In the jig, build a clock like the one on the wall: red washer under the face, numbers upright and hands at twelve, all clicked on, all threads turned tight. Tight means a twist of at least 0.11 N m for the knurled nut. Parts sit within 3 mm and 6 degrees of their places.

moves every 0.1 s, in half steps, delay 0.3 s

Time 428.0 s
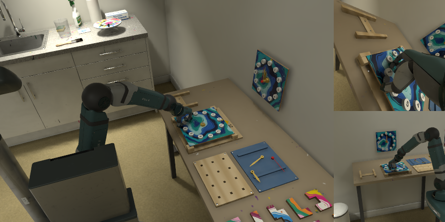C537 R505709496500600500573500569017t517524606i517569608m506543571e426610421

R488488510
hold
hold
hold
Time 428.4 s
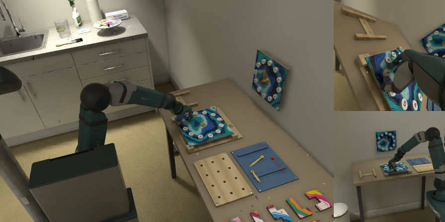C537 R505707496500600500573500569016t517525606i517569608m506543574e424610420

R488500510499500499500t501505500i501495500
hold
R486502509i501495500
Rt500502500i501495500
Ri501495500
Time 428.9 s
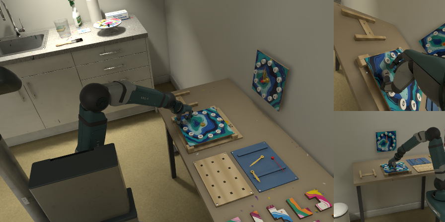C537 R505706496500600500573500569015t517526606i517568608m506543574e424610420

R488500510t499497500i500495500
Ri500495500
Ri500495500
Rt500498500i501494500
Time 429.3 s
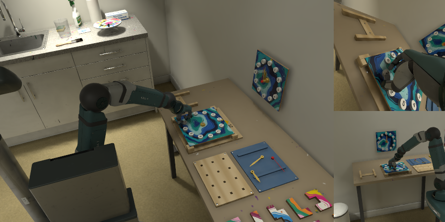C537 R505706496500600500573500569007t518530607i518561608m506543574e424610420

Ri501494500
R488506510t500502499i500498498
R488510510t501510497i501493495m500500498
R488512510t500505500i500498500m500500501
